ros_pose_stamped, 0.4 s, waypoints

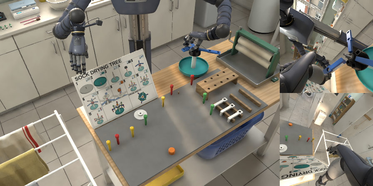R 546 -240 1194, 0 0 -100, 100 0 0, 96, tips 15 -12 123, 21 106 124, 4 106 125, -13 107 122, -28 104 102. L 280 297 1077, 10 -50 -86, 72 64 -29, 16, tips 15 -30 124, 24 -60 125, 6 -61 125, -10 -43 56, -22 -42 51. Base. Camera 1545 81 1984, -71 -5 -71, -1 100 -5
right_pose: {position: {x: 0.5457, y: -0.2397, z: 1.1945}, orientation: {x: -0.707, y: -0.707, z: 0.001, w: 0.000}}
right_gripper: {position: 0.0960}
right_thumb: {thumb_x: 0.0150, thumb_y: -0.0121, thumb_z: 0.1231}
right_index: {index_x: 0.0211, index_y: 0.1057, index_z: 0.1242}
right_middle: {middle_x: 0.0040, middle_y: 0.1063, middle_z: 0.1253}
right_ring: {ring_x: -0.0125, ring_y: 0.1067, ring_z: 0.1216}
right_little: {little_x: -0.0282, little_y: 0.1044, little_z: 0.1022}
left_pose: {position: {x: 0.2798, y: 0.2972, z: 1.0770}, orientation: {x: 0.364, y: 0.892, z: -0.221, w: 0.148}}
left_gripper: {position: 0.0156}
left_thumb: {thumb_x: 0.0146, thumb_y: -0.0300, thumb_z: 0.1241}
left_index: {index_x: 0.0243, index_y: -0.0603, index_z: 0.1254}
left_middle: {middle_x: 0.0057, middle_y: -0.0610, middle_z: 0.1249}
left_ring: {ring_x: -0.0100, ring_y: -0.0433, ring_z: 0.0556}
left_little: {little_x: -0.0218, little_y: -0.0416, little_z: 0.0507}
base: {forward: 0.0000, left: 0.0000, turn_left: 0.000}

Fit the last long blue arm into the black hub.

right_pose: {position: {x: 0.5453, y: -0.2401, z: 1.1945}, orientation: {x: -0.707, y: -0.707, z: 0.000, w: 0.000}}
right_thumb: {thumb_x: 0.0149, thumb_y: -0.0120, thumb_z: 0.1231}
right_index: {index_x: 0.0211, index_y: 0.1056, index_z: 0.1243}
right_ring: {ring_x: -0.0126, ring_y: 0.1067, ring_z: 0.1216}
left_pose: {position: {x: 0.2789, y: 0.2986, z: 1.0739}, orientation: {x: 0.351, y: 0.898, z: -0.221, w: 0.147}}
left_gripper: {position: 0.0012}
left_thumb: {thumb_x: 0.0168, thumb_y: -0.0503, thumb_z: 0.1172}
left_index: {index_x: 0.0218, index_y: -0.0496, index_z: 0.1215}
left_middle: {middle_x: 0.0057, middle_y: -0.0521, middle_z: 0.1211}
left_ring: {ring_x: -0.0104, ring_y: -0.0427, ring_z: 0.0557}
left_little: {little_x: -0.0214, little_y: -0.0416, little_z: 0.0507}
base: {forward: 0.0000, left: 0.0001, turn_left: 0.000}
